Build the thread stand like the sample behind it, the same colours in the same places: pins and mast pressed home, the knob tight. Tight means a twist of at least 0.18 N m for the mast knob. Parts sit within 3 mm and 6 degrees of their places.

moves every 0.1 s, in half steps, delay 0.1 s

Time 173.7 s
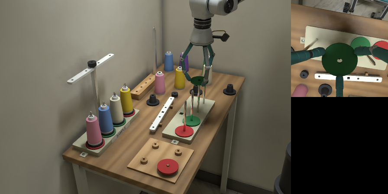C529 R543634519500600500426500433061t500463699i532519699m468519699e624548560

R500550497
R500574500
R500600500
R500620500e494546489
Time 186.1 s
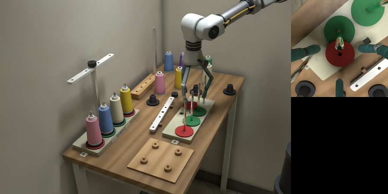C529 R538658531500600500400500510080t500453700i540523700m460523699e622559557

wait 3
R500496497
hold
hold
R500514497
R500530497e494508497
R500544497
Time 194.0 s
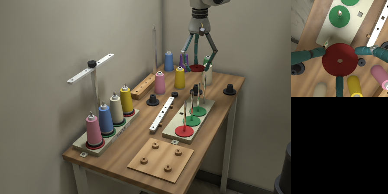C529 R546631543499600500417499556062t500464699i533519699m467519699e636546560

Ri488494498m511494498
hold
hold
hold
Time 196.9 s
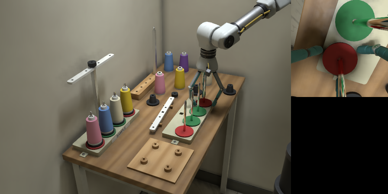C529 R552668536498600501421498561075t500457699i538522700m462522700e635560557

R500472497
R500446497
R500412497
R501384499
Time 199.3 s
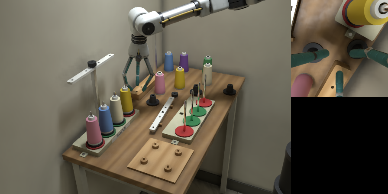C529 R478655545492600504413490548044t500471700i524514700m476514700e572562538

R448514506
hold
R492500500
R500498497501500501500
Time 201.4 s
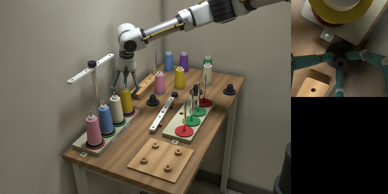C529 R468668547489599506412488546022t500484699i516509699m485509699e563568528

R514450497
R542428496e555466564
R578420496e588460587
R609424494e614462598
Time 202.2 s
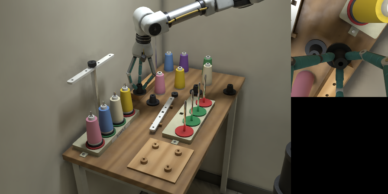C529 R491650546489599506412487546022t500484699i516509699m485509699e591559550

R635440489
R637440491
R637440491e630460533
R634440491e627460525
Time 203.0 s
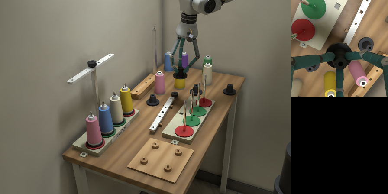C529 R533632544488599506412487546022t500484699i516509699m485509699e633547560

R589460492
R558474494
hold
hold
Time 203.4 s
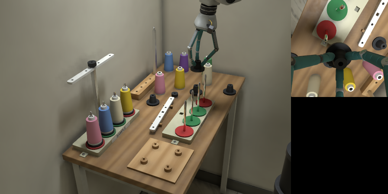C529 R547626543489599506412487546022t500484699i516509699m485509699e644544559

hold
hold
R509498481
R520498467501500499500
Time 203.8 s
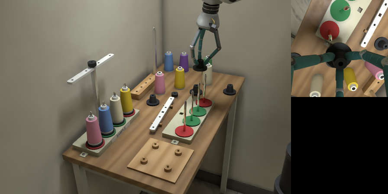C529 R548626543489599506412488546022t500484699i516509699m485509699e644544559

R525500455
R527500454
R518508465
R511516480
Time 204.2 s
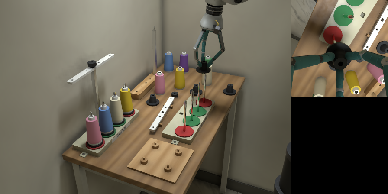C529 R551626537490599506412488546022t500484699i516509699m485509699e646544558

R504524490
R503530494
R503540497
R501552499
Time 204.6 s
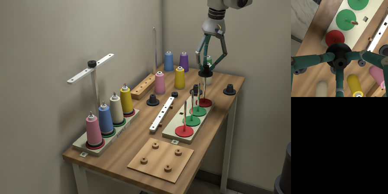C529 R552630536490599506412488546022t500484699i516509699m485509699e646545558

R500576497
R500600500e491526497
R501618499t500508498i487494496m513492495
R501620499
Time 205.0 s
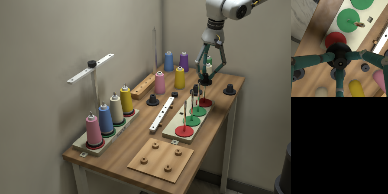C529 R552641536490599506412489546022t500484699i516509699m485509699e644549558

R501604496
R501580496t500506498i491495497m510494496
R501548496t500502499i497498499m503498499
R501524499t500499500i501500500m500501500
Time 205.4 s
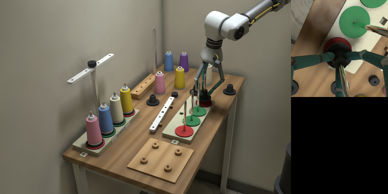C529 R552659536490599506412489546022t500483699i515509699m484509699e641556557

Rt500499500i501501500m499501500
Rt500498500i501501500m499501500
R500498497t500498500i502501500m498501500
Rt500494500i505503500m495502500
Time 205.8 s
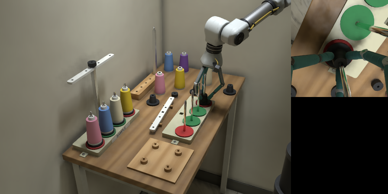C529 R552662536490599506412488546027t500481699i517510699m483510699e641557557

Rt500494500i505503500m495503500
Rt500495500
R500494497
R500472497
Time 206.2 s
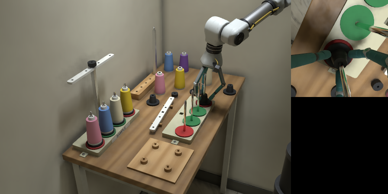C529 R552662536490599506412488546038t500475699i522513699m478513700e641557557

R500446497
R501408499
R501380496
R500362497
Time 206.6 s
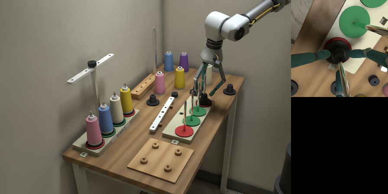C529 R552653536490599506412488546039t500474699i523513699m478513700e643553557

R497356497t500498500i502501500m498501500
R486358501498500496500e500446508
R468372505497500494500
R434420512497500492500
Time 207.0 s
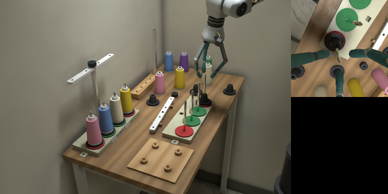C529 R551633536490599506412488546042t500472699i524514699m476514700e645547558

R405478521495500490500
R386532523
R382566524495500493500
R386580523
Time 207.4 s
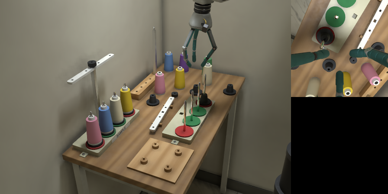C529 R537627540495600503411494546043t500472699i524514700m476514700e627547560

R389586523498500496500
R391588524500500497500e387540477
R391590524498500496500
R389588525
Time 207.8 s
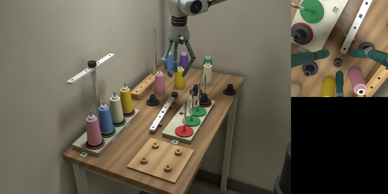C529 R521639543498600501411497546043t500472699i524514700m476514700e613552558

R392584523500500497500
R406574519
R427558514500500500500
R455534507500500500500
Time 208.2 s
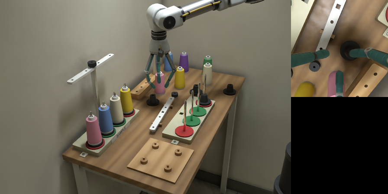C529 R504653547500600500411500546043t500472699i524514700m476514700e594559551

hold
R494504500
hold
hold
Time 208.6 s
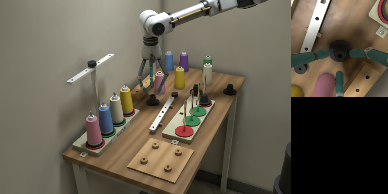C529 R499658549500600500411500546043t500472699i524514700m476514700e588562548

hold
R500518497
R500536497
R500552497
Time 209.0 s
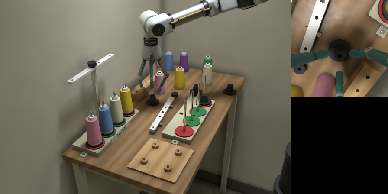C529 R499659549500600500411500546043t500472699i524514700m476514700e588562548

R500552497t500502500i498499500m502498500
R500538497t500508500i493496500m507495500
R501522496t500512500i490494500m511494500
Rt500511500i490494500m510495500
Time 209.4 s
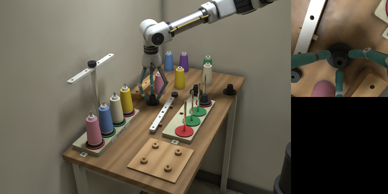C529 R498667549500600500411500546033t500477699i520512700m480511700e586566545

Rt500504499i494497498m506497498
Rt500506497i490494496m510494496
Rt500507497i489494495m511493495
hold
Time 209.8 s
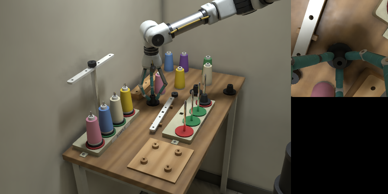C529 R499668549500600500411500546022t500482699i515509699m485509699e586567545

Rt500508498
R500494497e499492501
R503476497m511494496
R508452494i489494497
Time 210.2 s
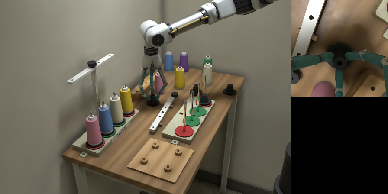C529 R499667549500600500411500546022t500483699i515509699m485508699e586566545

R526428483
R550412470
R571408459
R586408451e585456543
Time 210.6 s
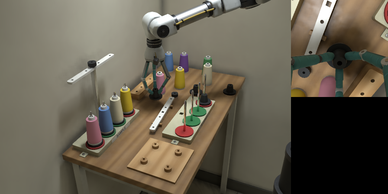C529 R504656545500600500411500546022t500483699i515509699m485508699e594560551

R594414448
R597416445
R598416444
R598416444
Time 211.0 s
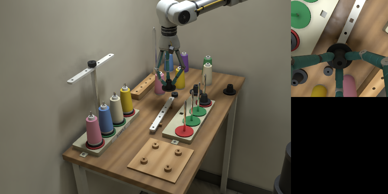C529 R519642538499600501411499546022t500483699i515509699m485508699e608554557

R597418445
R593420447
R580432454e564468510
R562446462i489493496e550470508
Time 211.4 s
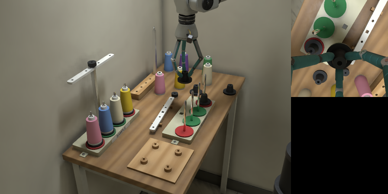C529 R532631530499600501411499546022t500483699i515509699m485508699e618550559

R539466476
hold
hold
hold
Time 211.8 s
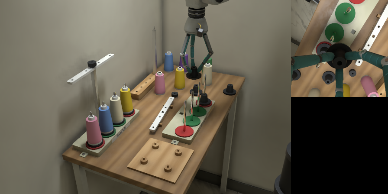C529 R539626527500600500411500546022t500483699i515509699m485508699e624546560

hold
R509496481
R520498467
R525498455
R528502455
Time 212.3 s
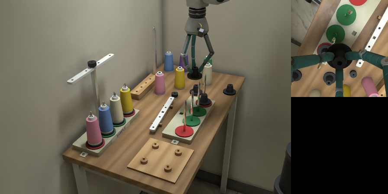C529 R540626525500600500411500546022t500483699i515509699m485508699e624547560

R520508467
R512516478
R504524490
R501530496499500501500
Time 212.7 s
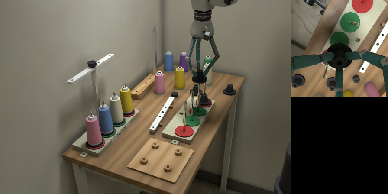C529 R543628520500600500411500546022t500483699i515509699m485508699e625548560

R500540497
R501552499
R501578499
R500600500
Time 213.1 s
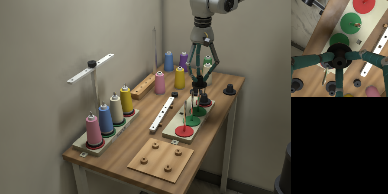C529 R543634520500600500411500546022t500483699i515509699m485508699e625550559

R500618500e498544490
R501620499
R501602499
R501580496t500506499i492495497m508495498
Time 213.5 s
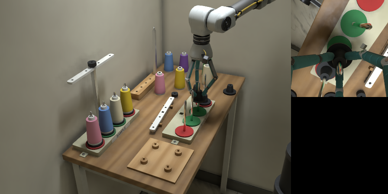C529 R543653520500600499411500546022t500483699i515509699m485508699e624559557

R500548497t500502499i497498499m503498499
Rt500499500i501500500m499500500
R500508497t500499500i501501500m499501500
Rt500498500i502501500m499501500
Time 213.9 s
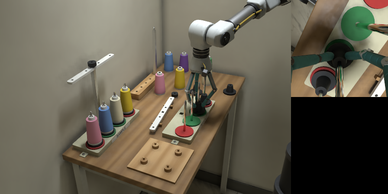C529 R543661520500600499411500546024t500481699i516509699m484509699e623562556

Rt500498500i502501500m498501500
Rt500494500i505503500m495503500
Ri505503500m495503500
hold
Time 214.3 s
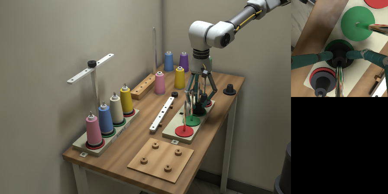C529 R543662520499600499411500546031t500478699i519511699m481511699e623562556

R501494499t500498500
R501472499
R501444499
R500406497
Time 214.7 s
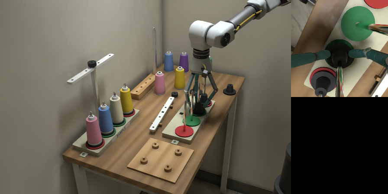C529 R543661520500600499411500546039t500474699i523513699m478513699e623562556

R500380497e513444515
R500360497
R500358503t500498500i502501500m498502500
R491380527
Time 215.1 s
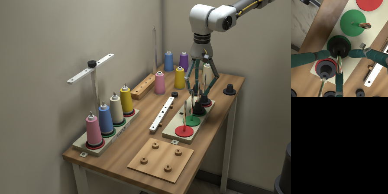C529 R543644520499600500411499546039t500473699i523513699m478513699e625555558

R481416559
R474474587
R471526604
R480562613501500499500
